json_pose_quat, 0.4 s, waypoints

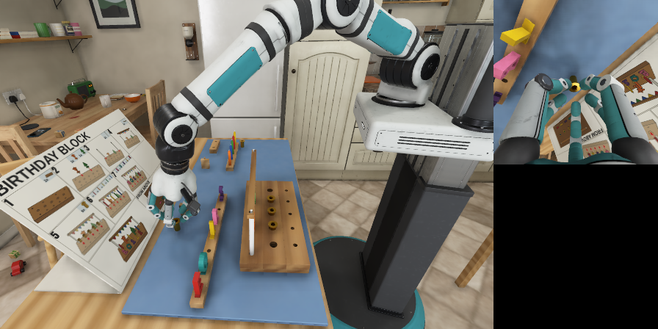R 619 448 65, 21 -1 -98, 98 -3 21, 32, tips 0 -24 146, 23 -8 146, 15 19 146, -14 20 147, -23 -8 147. Base. Camera 311 825 473, 25 -83 -51, -96 -27 -2
{"arm": {"position": [0.619, 0.448, 0.065], "rotation": [0.078, 0.714, 0.692, 0.073], "gripper": 0.032, "thumb": [0.000, -0.024, 0.146], "index": [0.023, -0.008, 0.146], "middle": [0.015, 0.019, 0.146], "ring": [-0.014, 0.020, 0.147], "little": [-0.023, -0.008, 0.147]}, "base": [0.000, 0.000, 0.000]}

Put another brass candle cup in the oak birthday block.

{"arm": {"position": [0.620, 0.447, 0.034], "gripper": 0.033, "ring": [-0.014, 0.020, 0.146]}}
